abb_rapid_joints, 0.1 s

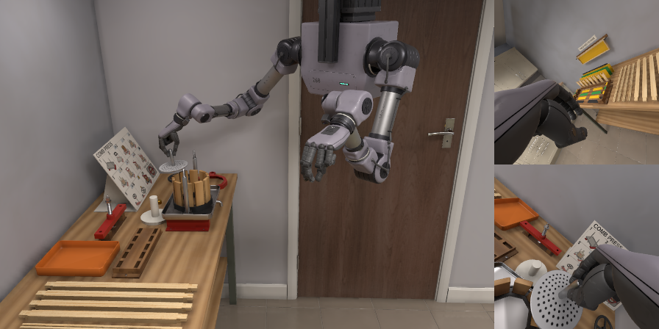R joints -5 46 107 18 -78 54, 445 -532 253, -5 2 -100, 75 -65 -5, 6, tips 15 33 124, 21 56 126, 5 53 125, -12 42 56, -28 40 51. L joints 15 2 132 -1 -92 -1, 508 288 410, 29 7 -95, -96 0 -29, 22, tips 15 -28 124, 22 -66 126, 5 -65 125, -11 -40 66, -27 -37 60. Torso joints 785. Base. Camera 1259 910 815, -61 -71 -36, -75 66 -3
T_ROB_R: MoveAbsJ [-4.7,45.6,107.4,17.8,-77.6,54.3], vmax, fine, tool0;
T_ROB_R: g_MoveTo 6.1;
T_ROB_R: Set_thumb [14.9,33.3,123.9];
T_ROB_R: Set_index [21.2,55.9,126.2];
T_ROB_R: Set_middle [5.0,52.9,124.6];
T_ROB_R: Set_ring [-11.7,42.2,56.0];
T_ROB_R: Set_little [-27.8,40.3,50.8];
T_ROB_L: MoveAbsJ [14.9,2.0,131.7,-1.3,-92.4,-1.3], vmax, fine, tool0;
T_ROB_L: g_MoveTo 22.3;
T_ROB_L: Set_thumb [15.1,-28.1,124.3];
T_ROB_L: Set_index [22.1,-65.5,125.6];
T_ROB_L: Set_middle [5.0,-65.2,125.2];
T_ROB_L: Set_ring [-11.3,-40.1,66.0];
T_ROB_L: Set_little [-27.0,-37.4,59.6];
Set_torso [784.7];
Set_base [0.0,0.0,0.0];

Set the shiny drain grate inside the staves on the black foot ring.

T_ROB_R: MoveAbsJ [-3.1,34.9,112.9,7.5,-85.2,53.4], vmax, fine, tool0;
T_ROB_R: g_MoveTo 0.0;
T_ROB_R: Set_thumb [18.5,61.0,112.1];
T_ROB_R: Set_index [19.2,36.6,118.0];
T_ROB_R: Set_middle [5.0,41.7,118.4];
T_ROB_R: Set_ring [-11.5,41.5,56.7];
T_ROB_R: Set_little [-27.4,39.6,51.5];
T_ROB_L: MoveAbsJ [14.8,2.0,131.7,-1.2,-92.4,-1.2], vmax, fine, tool0;
T_ROB_L: g_MoveTo 22.2;
T_ROB_L: Set_thumb [15.0,-28.0,124.0];
T_ROB_L: Set_index [22.4,-66.1,125.7];
T_ROB_L: Set_middle [5.0,-64.8,125.1];
T_ROB_L: Set_ring [-11.4,-40.4,65.7];
T_ROB_L: Set_little [-27.0,-37.4,59.7];
